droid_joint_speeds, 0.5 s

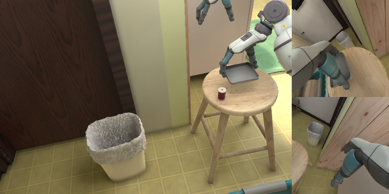R joints 47 52 -16 138 32 -88 44, 596 -267 662, 0 0 -100, 100 0 0, 119, tips 21 -14 152, 30 130 154, 6 130 155. L joints 48 11 -50 130 -26 -114 50, 522 -10 568, -1 13 -99, -97 -26 -2, 118, tips 21 12 152, 29 -127 154, 5 -126 155. Torso joints 214. Camera 731 880 1281, 16 -71 -69, -99 -9 -14

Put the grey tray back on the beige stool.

[-0.01, 0.00, 0.00, 0.00, 0.00, 0.00, 0.00, 0.00, 0.000, 0.000, 0.000, 0.000, 0.000, 0.000, 0.000, 0.000, 0.000, -0.14, 0.04, -0.09, -0.14, -0.12, 0.17, 0.11, 0.13, -0.002, -0.001, -0.001, 0.001, -0.002, 0.000, 0.000, 0.000, 0.000, 0.001]
